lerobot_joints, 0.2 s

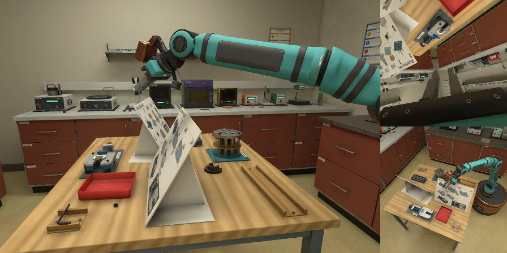R joints -29 17 62 0 46 0, 878 447 1211, 72 39 -57, -48 88 0, 21. Base. Camera 110 759 1262, 81 -55 -23, -56 -83 0
{"j1.pos": -28.6, "j2.pos": 16.8, "j3.pos": 62.3, "j4.pos": 0.0, "j5.pos": 45.8, "j6.pos": -0.1, "grip.pos": 19, "forward.pos": 0.0, "left.pos": 0.0, "turn_left.pos": 0.0}

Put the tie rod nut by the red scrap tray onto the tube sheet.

{"j1.pos": -28.6, "j2.pos": 16.8, "j3.pos": 62.3, "j4.pos": 0.0, "j5.pos": 45.8, "j6.pos": -0.1, "grip.pos": 19, "forward.pos": -8.6, "left.pos": 18.9, "turn_left.pos": -1.0}
